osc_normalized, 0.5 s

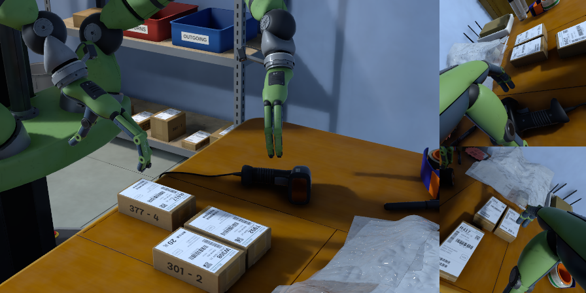R 515 -252 169, 0 1 -100, 100 -2 0, 118, tips 15 -47 128, 23 130 131, 7 130 131. L 691 86 113, 10 -1 -100, -45 89 -5, 109, tips 15 21 143, 23 -102 144, 6 -103 144. Camera 1246 -1004 685, -49 76 -43, 84 54 -1

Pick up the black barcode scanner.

[-0.085, -0.384, 0.167, -0.006, -0.005, 0.014, -1.00, 0.000, 0.000, 0.000, 0.000, 0.000, 0.000, 0.000, 0.000, 0.000, 0.009, -0.018, -0.012, -0.003, -0.008, -0.013, -0.83, 0.000, 0.000, 0.000, 0.000, 0.000, 0.000, 0.000, 0.000, 0.000]
